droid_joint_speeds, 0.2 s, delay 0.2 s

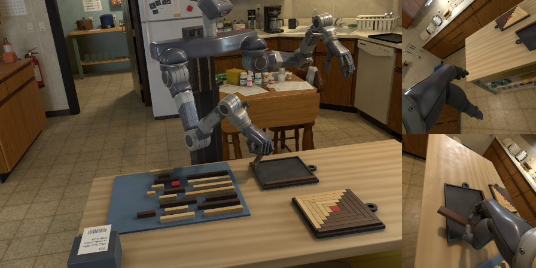R joints -6 35 -6 93 21 -96 -18, 525 -55 58, -5 3 -100, 78 62 -2, 4, tips 18 33 107, 19 59 108, 6 44 66, -10 41 60, -22 40 54. L joints 90 86 -46 101 88 -97 8, 393 432 284, 0 0 -100, -100 0 0, 96, tips 15 12 123, 21 -106 124, 4 -106 125, -13 -107 122, -28 -104 102. Torso joints 551. Base. Camera 1614 -761 696, -85 36 -38, 42 90 -8

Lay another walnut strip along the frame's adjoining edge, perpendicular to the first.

[-0.20, 0.68, -0.09, -1.29, 0.46, 0.29, -0.84, 1.00, 0.000, 0.000, 0.000, 0.000, 0.000, 0.000, 0.000, 0.000, 0.000, 0.000, 0.000, 0.000, 0.000, 0.000, 0.000, 0.00, 0.00, 0.00, 0.00, 0.00, 0.00, 0.00, 0.00, 0.000, 0.000, 0.000, 0.000, 0.000, 0.000, 0.000, 0.000, 0.000, 0.000, 0.000, 0.000, 0.000, 0.000, 0.000, 0.000, 0.000, 0.000, 0.00]
